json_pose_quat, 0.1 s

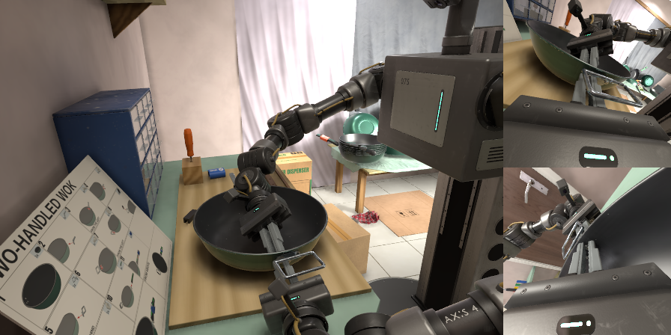R 577 220 85, -4 96 -29, 75 -16 -64, 8. L 574 250 72, -2 -100 1, -97 2 23, 7. Base. Camera 701 727 475, -15 -92 -36, -98 18 -5
{"right": {"position": [0.577, 0.220, 0.085], "rotation": [0.550, -0.724, -0.344, -0.232], "gripper": 0.008}, "left": {"position": [0.574, 0.250, 0.072], "rotation": [0.561, 0.547, -0.443, 0.435], "gripper": 0.007}, "base": [0.000, 0.000, 0.000]}

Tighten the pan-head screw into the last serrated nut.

{"right": {"rotation": [0.589, -0.788, -0.155, -0.085], "gripper": 0.000}, "left": {"rotation": [0.561, 0.548, -0.443, 0.435], "gripper": 0.000}}
